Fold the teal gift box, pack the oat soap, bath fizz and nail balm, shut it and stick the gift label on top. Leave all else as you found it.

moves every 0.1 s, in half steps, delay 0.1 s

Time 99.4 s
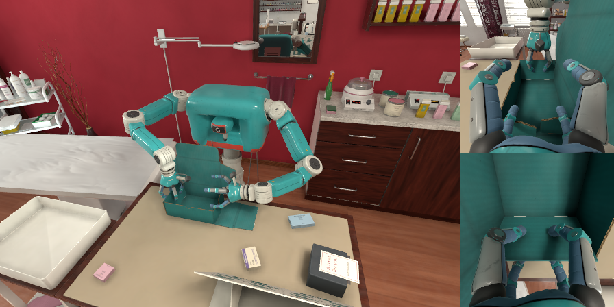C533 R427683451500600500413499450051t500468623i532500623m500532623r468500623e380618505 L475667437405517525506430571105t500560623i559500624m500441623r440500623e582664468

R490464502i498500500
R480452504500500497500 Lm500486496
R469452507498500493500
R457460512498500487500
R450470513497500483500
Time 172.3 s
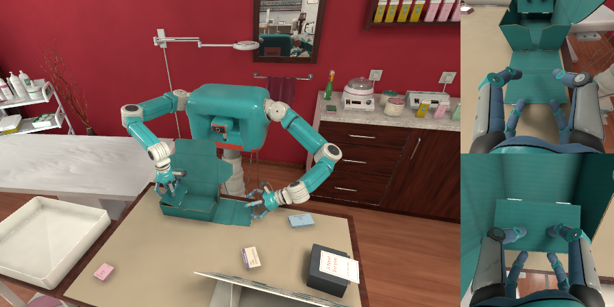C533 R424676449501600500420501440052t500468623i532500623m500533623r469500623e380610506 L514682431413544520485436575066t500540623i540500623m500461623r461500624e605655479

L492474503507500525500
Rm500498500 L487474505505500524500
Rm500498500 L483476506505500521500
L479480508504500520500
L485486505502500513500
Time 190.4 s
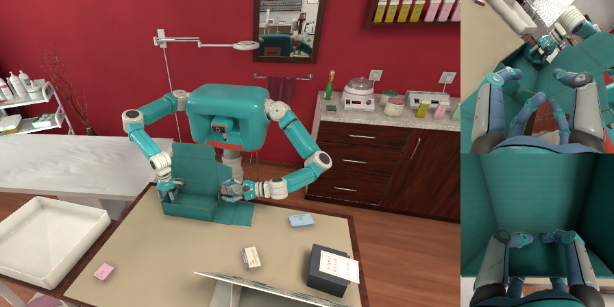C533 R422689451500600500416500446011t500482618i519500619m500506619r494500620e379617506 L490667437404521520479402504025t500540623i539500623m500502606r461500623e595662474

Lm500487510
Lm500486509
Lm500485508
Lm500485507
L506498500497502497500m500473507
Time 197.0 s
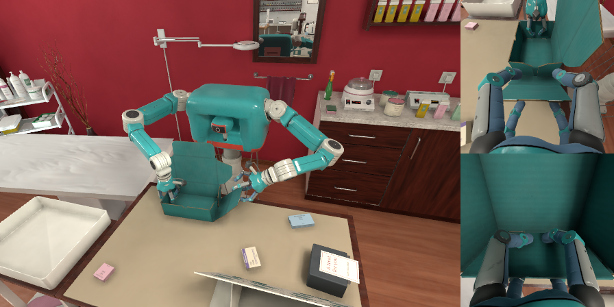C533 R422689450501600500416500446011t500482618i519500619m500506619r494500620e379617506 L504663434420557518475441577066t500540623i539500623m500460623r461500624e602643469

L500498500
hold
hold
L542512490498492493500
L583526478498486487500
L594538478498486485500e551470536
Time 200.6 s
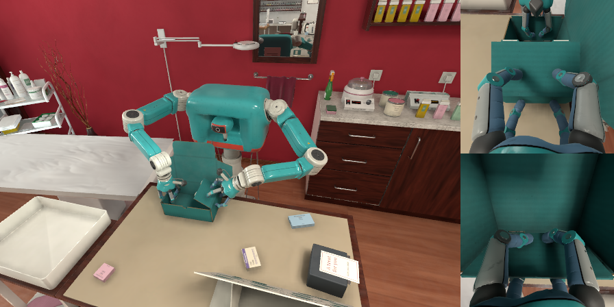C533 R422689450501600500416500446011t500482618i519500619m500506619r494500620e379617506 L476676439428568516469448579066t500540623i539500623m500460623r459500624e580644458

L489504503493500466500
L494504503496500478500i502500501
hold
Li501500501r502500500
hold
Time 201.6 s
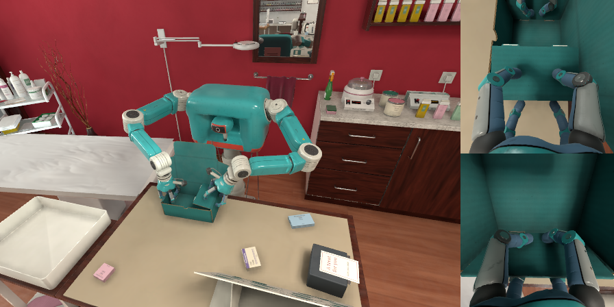C533 R422689450500600500416500446011t500482618i519500619m500506619r494500620e379617506 L474677440449585512456463582066t500540623i541500624m500460623r460500623e570636452

L492508503493500461500r501500500
L492510503493500461500
L493514502491500462500
L493516502491500462500
L494520503493500463500i499500500
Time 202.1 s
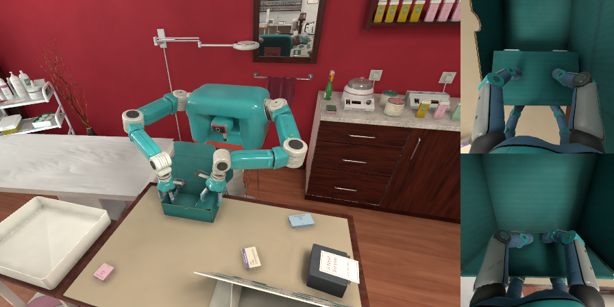C533 R422689450500600500416500446011t500482618i519500619m500506619r494500620e379617506 L473680440481598504447486584066t500540623i540500623m500460623r460500623e552628450

L497530503495500470500
L501540501496500480500r500500501
L513538498
L520530496500500497500
L515516498i499500499
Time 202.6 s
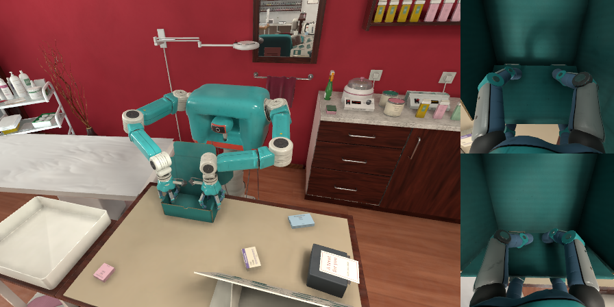C533 R422689450501600500416500446011t500482618i519500619m500506619r494500620e379617506 L474688440500600500446500584066t500540623i540500623m500460623r460500624e546629450

Li498500499r500500499
L501500499
hold
Lt500499500
Li500500501m500505500r505500500
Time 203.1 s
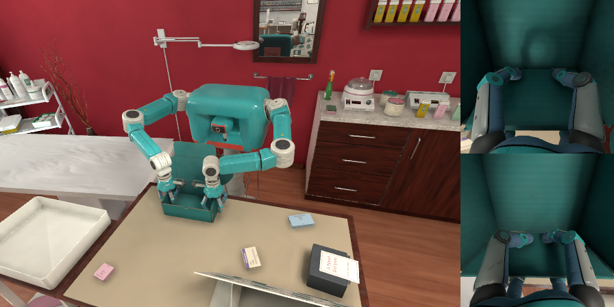C533 R422689450500600500416500446011t500482618i519500619m500506619r494500620e379617506 L475690439500600500446500584067t500540623i540500623m500460623r460500623e547630450

L503498500
L506498500m500505500
L507498498m500506500r505500500
L507498498m500506500r505500500
L506498500m500506500r505500500
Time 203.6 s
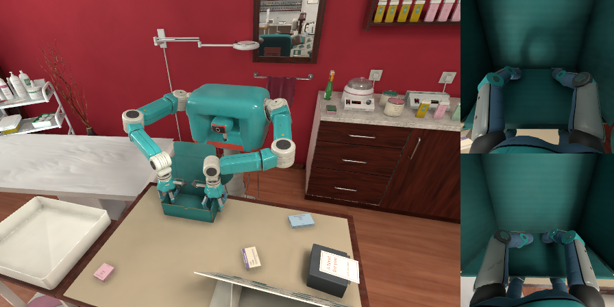C533 R422689450500600500416500446011t500482618i519500619m500506619r494500620e379617506 L476690439500600500446500584060t500540623i541500624m500467623r466500623e548630450

L506498500m500506500r505500501
Lm500506500r505500501
L503498500m500506500r505500500
Lm500506500r506500500
Lm500506500r506500500
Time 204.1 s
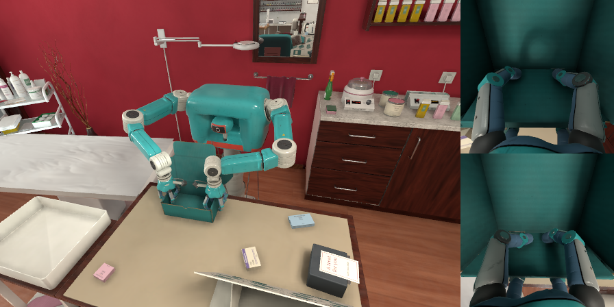C533 R422689450501600500416500446011t500482618i519500619m500506619r494500620e379617506 L477690439500600500446500584051t500540623i541500624m500476623r473500624e548630450

Lm500506500r506500500
Lm500506500r506500500
Lm500506500r506500500
Lm500506500r506500500
Lm500506499r507500499
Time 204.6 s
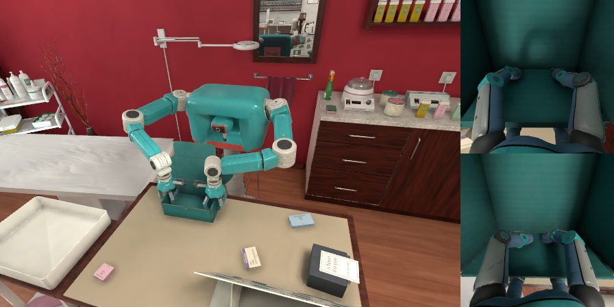C533 R422689450501600500416500446011t500482618i519500619m500506619r494500620e379617506 L477690439500600500446500584043t500540623i541500624m500484624r482500624e548630450

Lm500506499r507500499
Lm500502500r506500500
Lt500498500i497500500m500503499r502500499
Lt500485496i478500494m500519488r518500488
Lt500473490i462500484m500533473r531500474
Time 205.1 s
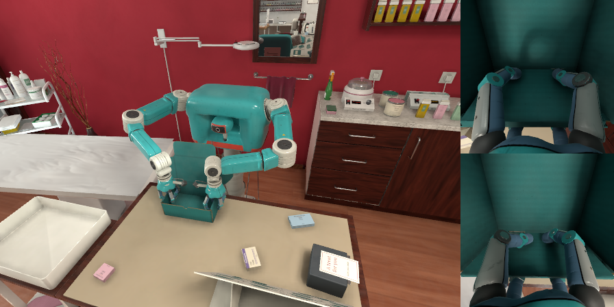C533 R422689450501600500416500446011t500482618i519500619m500506619r494500620e379617506 L477690439500600500446500584038t500539623i540500624m500488624r488500624e548630450

Lt500468486i456500477m500537465r536500466
Lt500473488i460500479m500535467r534500469
Lt500484492i474500485m500534469r533500471
Lt500485493
Li473500484m500535468
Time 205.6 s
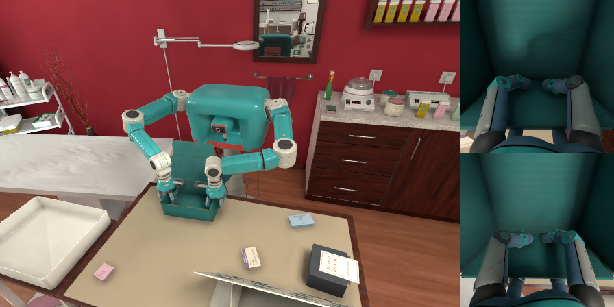C533 R422689450500600500416500446011t500482618i519500619m500506619r494500620e379617506 L478690439501600500446501584011t500519618i520500619m500495621r495500620e549630450

Lt500485492r534500469
Lt500489494i480500489m500527478r526500479
Lt500497498i494500497m500509494r509500495
L493494505t500501500i501500500m500499500r499500500
L492492503t500502500i503500500m500498499r498500499
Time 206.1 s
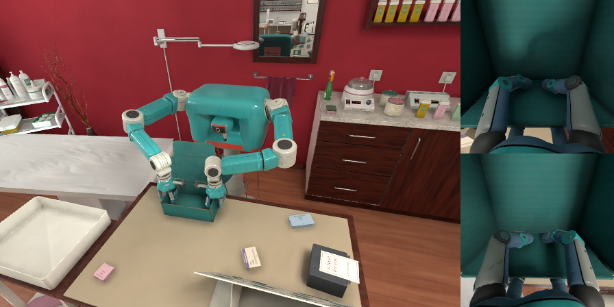C533 R422689450500600500416500446011t500482618i519500619m500506619r494500620e379617506 L478690439501600500446501584014t500520619i521500619m500493622r493500621e549630450

Lt500503500i504500500m500498499r498500499
L494494503t500505500i505500500m500496499r496500499
L494494503t500513503i511500502m500481500r480500501
L494494503t500511504i509500503m500473500r473500501
L496494502t500506503i505500503m500476500r476500501
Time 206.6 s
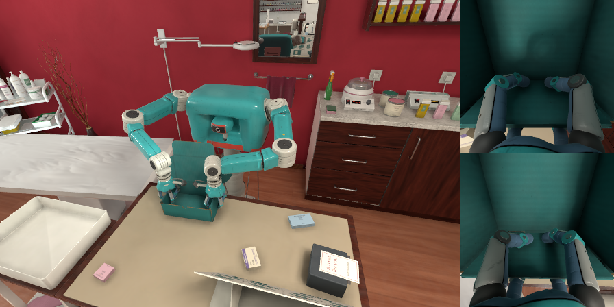C533 R422689450501600500416500446011t500482618i519500619m500506619r494500620e379617506 L477689439500600500446500584035t500530621i529500621m500482622r481500622e548629450

Lt500499502m500489501r490500501
Lm500499501r499500501
Lr503500501
hold
L500490500
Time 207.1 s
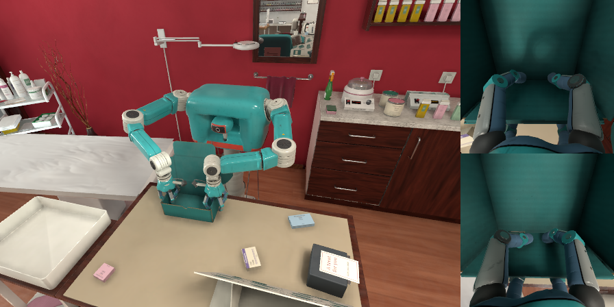C533 R422689450500600500416500446011t500482618i519500619m500506619r494500620e379617506 L476689439500600500446500584050t500531623i532500623m500468623r468500623e548629450

L500460500t500501500
L500432500
L504420498
L511430497
L522464496
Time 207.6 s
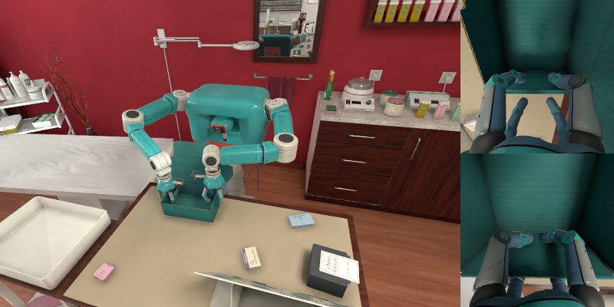C533 R422689450500600500416500446011t500482618i519500619m500506619r494500620e379617506 L478672439500600500446500584051t500532623i532500623m500468623r468500623e549621449

L528498496
L520514496
L507518498
L500518500
L501520501
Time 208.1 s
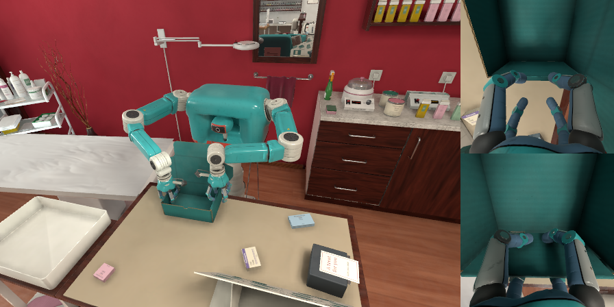C533 R422689450500600500416500446011t500482618i519500619m500506619r494500620e379617506 L481675438499600500446500584051t500532623i530500622m500468623r468500623e553622449

Li502500502
Li503500503
hold
Lt500499500i504500504
Li505500504
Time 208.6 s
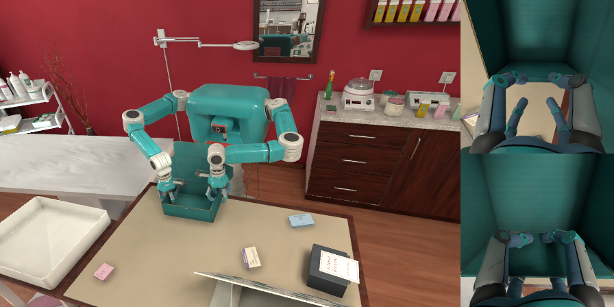C533 R422689450500600500416500446011t500482618i519500619m500506619r494500620e379617506 L481675438498600499446500584051t500532623i529500621m500468623r468500623e553622449

L503508503
L503500503i506500504
L503494503i507500504
L501488501
L500476500i506500501
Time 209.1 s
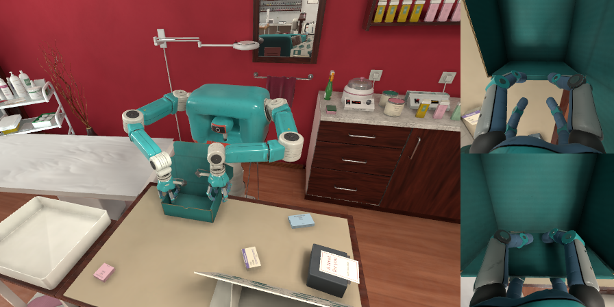C533 R422689450500600500416500446011t500482618i519500619m500506619r494500620e379617506 L481674438500600500446500584050t500531623i534500626m500468623r468500623e553621449

L499468499i500500499
L500476500i497500498
Li496500498
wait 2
R503506503t500515491i474500482m500471473r531500471
R504504501t500508496i482500490m500482486r519500484
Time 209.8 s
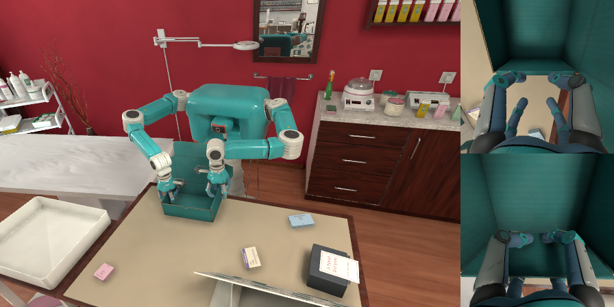C533 R422689450501600500416500446011t500482618i519500619m500506619r494500620e379617506 L481670438500600500446500584050t500531623i532500623m500468623r468500623e553619449

R506500503t500495502i499500500m500507500r494500499
R507498501t500487504i512500504m500524504r476500503
R507496501t500486504i514500504m500527504r473500503
R504490501t500490503i514500503m500523503r476500503
R503474500t500497501i506500501m500509501r490500501
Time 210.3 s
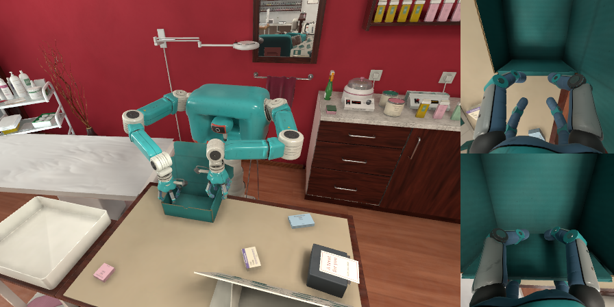C533 R423689450501600500416501446049t500468623i530500623m500530623r470500623e380617506 L481670438500600500446500584050t500531623i532500623m500468623r468500623e553619449

R500460500i501500500r498500500
R501452501m500499500r501500500
R500452503
R500452500
R499454501
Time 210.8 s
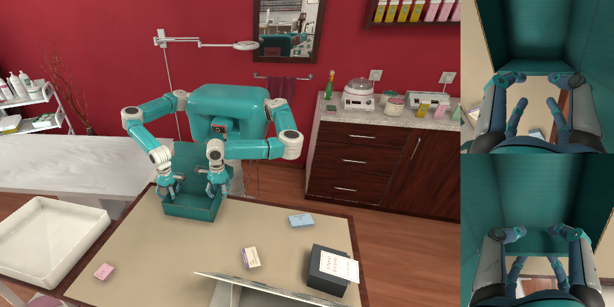C533 R423679450501600500416501446051t500468623i532500623m500532623r468500623e379611506 L481670438500600500446500584050t500531623i532500623m500468623r468500623e553619449

R496456502
R489462503
R480478506
R473490508
R480496506
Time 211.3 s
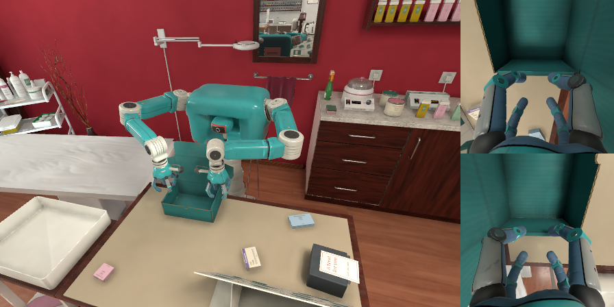C533 R420670451501600500416501446051t500468623i532500623m500532623r468500623e376607509 L481670438500600500446500584050t500531623i532500623m500468623r468500623e553619449

hold
R501498501
hold
hold
hold
R502496504
